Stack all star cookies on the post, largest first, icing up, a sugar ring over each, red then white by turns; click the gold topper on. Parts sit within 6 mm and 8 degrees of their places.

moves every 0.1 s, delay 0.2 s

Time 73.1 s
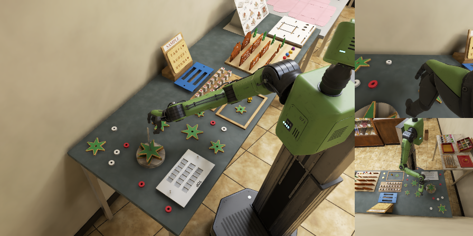C549 R473771469465592483460501592040t515509617i515584617m506543573r490540565e570724481

R492495537501519500500
R494494536501519500500
R496493535501518500500
R498493534501518501500
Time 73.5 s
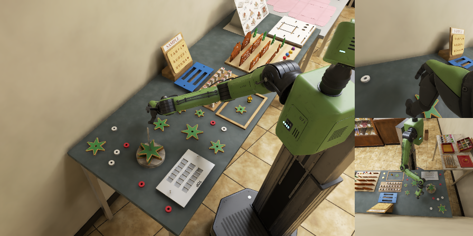C549 R468769485462592495488501599040t515509616i515584617m506544574r490540566e563721481

R499492533501519501500
R501491532501519501500
R502491531501519501500
R504491530501519501500
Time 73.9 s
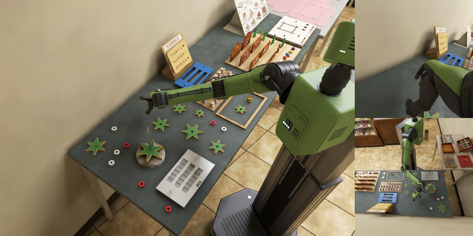C549 R467767500461592506516500599040t515509616i515584617m506544574r490540566e556717480

R506490529501519501500
R508490527501519501500
R509490526501519501500
R510491524501518501500
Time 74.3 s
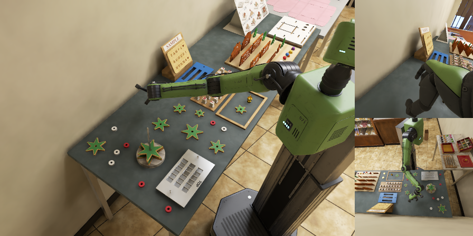C549 R469763513463591517543500591040t515509616i515584617m506544574r490540566e550712480

R511492521501517500500
R511492517500514500500
R509493514500512500500
R507495509500509500500
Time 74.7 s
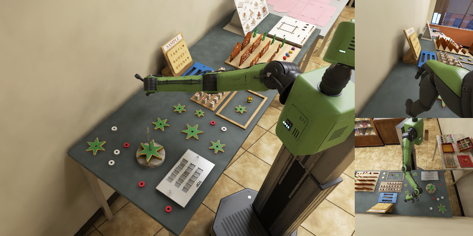C549 R473759524469591528566500575040t515509616i515584617m506544574r490540566e544707480

R505497506501505500500
R503498503501502500500
R502499501500501500500
R500500499
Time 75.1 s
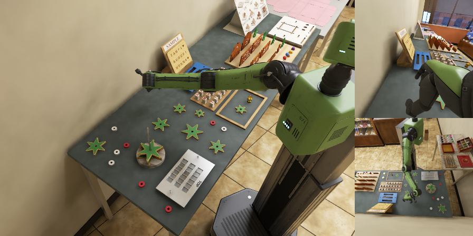C549 R475757527471591531573500569040t515509616i515584617m506544574r490540566e543705480

hold
hold
hold
B500500503
B500500513
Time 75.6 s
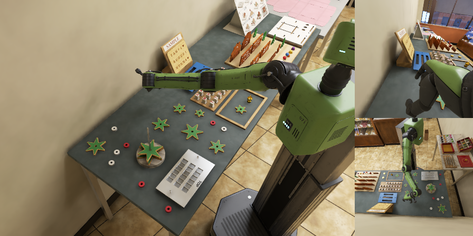C549 R476757527471591531573500568040t515509616i515584617m506544574r490540566e542705480

B500500528
R499499498 B500500542
B500500554
R500499498 B500500563
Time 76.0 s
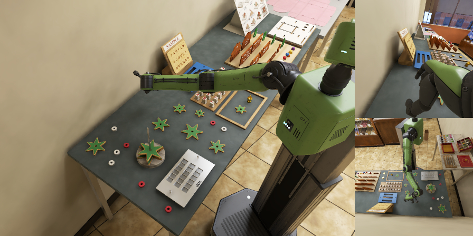C549 R469758519469591529569500572040t515509616i515584617m506544574r490540566e537705474

B500500569
R501500499 B500500573
B500500574
R500500499 B500500572
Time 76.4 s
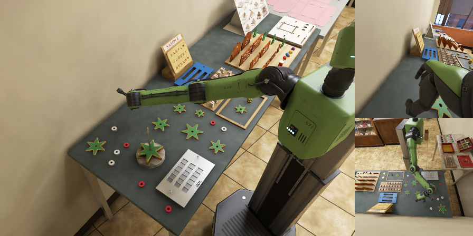C549 R452757490465591524557500582040t515509616i515584617m506544574r490540566e528705459

B500500567
B500500559
B500500548
R500500501 B500500536
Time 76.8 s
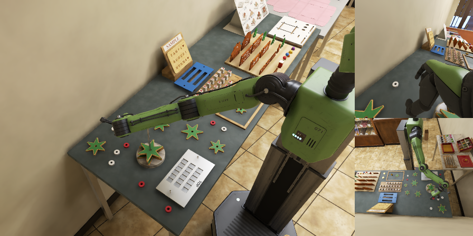C549 R437757450461591516538500593040t515509616i515584617m506544574r490540566e518705436

R500500502 B500500523
hold
R500500502
hold
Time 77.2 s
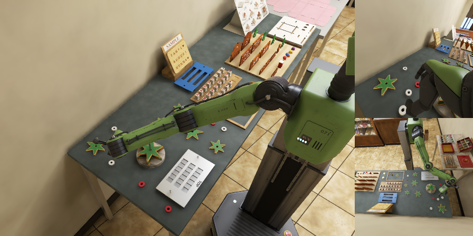C549 R433757428459591511527500596040t515509616i515584617m506544574r490540566e515705423

hold
hold
R500500499t500500499i500500498
R499503499500498500500t501509490i501491490
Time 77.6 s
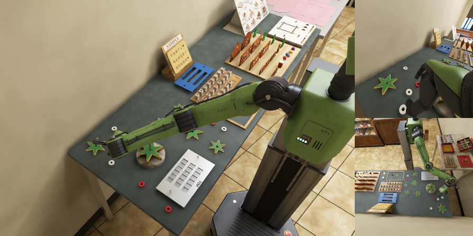C549 R433758428459591511527500596040t515509616i515584617m506544574r490540566e515705423

R499507499500495500500t500508495i500495498
R498512499500493500500t500509499i500492499m500500498r500500498
R496514498500491500500t500502497i500498497m500500501r500500501
R495517497500488500500t500500496i500500494m500500501r500500501
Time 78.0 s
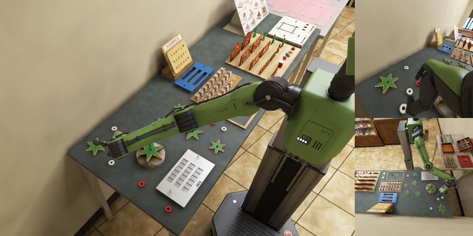C549 R433759428459591510523500597030t516516610i516578611m506544574r490540566e515706424

R495520496500486500500i500502495m500500501r500500501
R495522496500485500500t500500498i500499499
R494522496500483500500t501504499i501494499m500500499r500500499
R494522496500482500500t501511497i502488496m500500497r500500497
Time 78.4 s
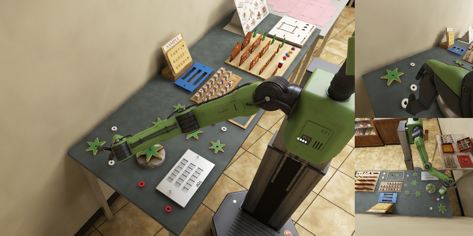C549 R431766427458591503507500600028t516518607i516577608m506544575r490540566e517709425

R494522496500483500500t500502499i500498499m500499500r500500501
R495522497500483500500t500498500i499504501m500500501r500500501
R495521498500483501500
R497520499500485501500
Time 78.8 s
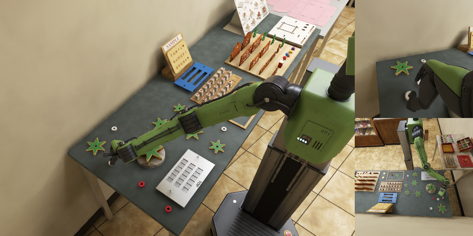C549 R428776425459591492481500598016t516525605i517568605m506543573r490540564e520711427

R499517499500488501500
R500514499500491500500
R500511500500493500500
R500507500500495501500
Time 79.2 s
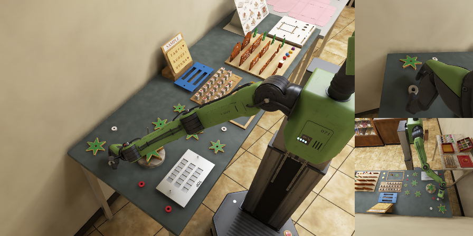C549 R427785424461591483460500592024t516520606i516575607m506544574r490540566e522713428

R500504500500497501500
R500502500500499500500
R500500500
hold
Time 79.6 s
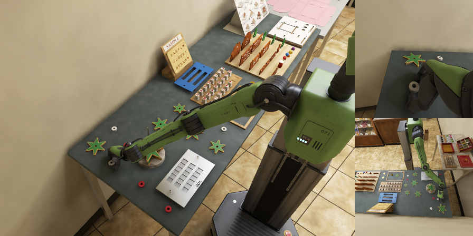C549 R427788424462590480452500588024t516520606i516575607m506544574r490540566e523714428

hold
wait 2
R500502500500499500500t501507500i501492500
R500504500500498500500t501511500i501488500
R500503500500498500500i501488500
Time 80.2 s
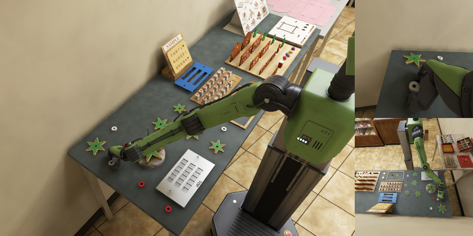C549 R427788424463591480452500588024t516520606i516575607m506544574r490540566e522714428

Rt500508500i501489500
Rt499496500i500499499
Ri500499498m500500497r500500498
R501502500r500500497
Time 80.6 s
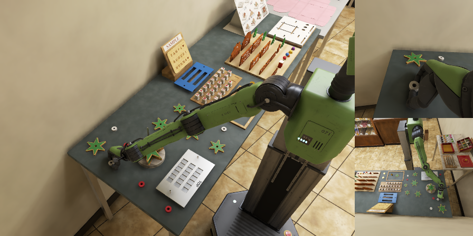C549 R427789424463590479450500587012t518527607i517565609m506544574r490540566e522714427

R501497499500502500500t499501500i500497500m500500497
R501491498501504500500m500500497r500500497
R502482497502507500500m500500497r500501498
R504476495502509500500t500503499r500501498
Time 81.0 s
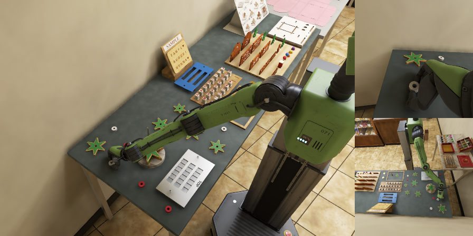C549 R427789424463591479451500587015t517524606i518564607m506544571r490540563e522714427

R508470487502510500500
R512465479502510499500
R517461473502508500500t500501499i500496498
R520458469502506500500
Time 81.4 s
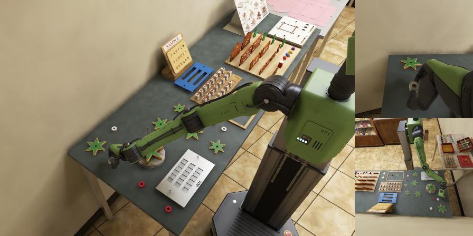C549 R429777420461591487464497593013t517527606i517564609m506544569r490541561e523713431

R521459468501503500500
R521460467500500500500
R522460467500498500500
R522460467499496500500
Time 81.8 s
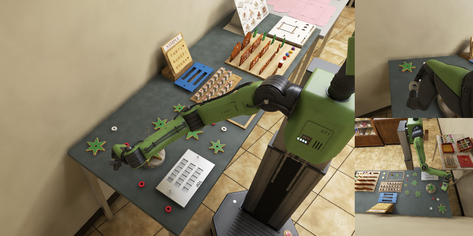C549 R437762409460591492471495596013t517526606i517564608m506544569r490541561e523713432

R522460466499494500500
R521461467498493500500
R519465470498492500500
R516471475498492500500
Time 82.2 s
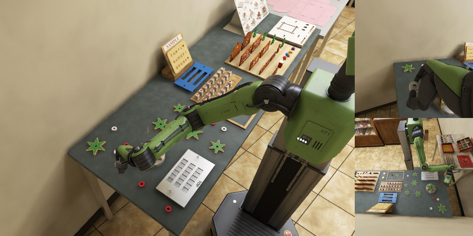C549 R446744395460591489466496594013t517526606i517564608m506544569r490541561e522713432

R511479482499494500500
R507486488499496500500
R504493494
hold
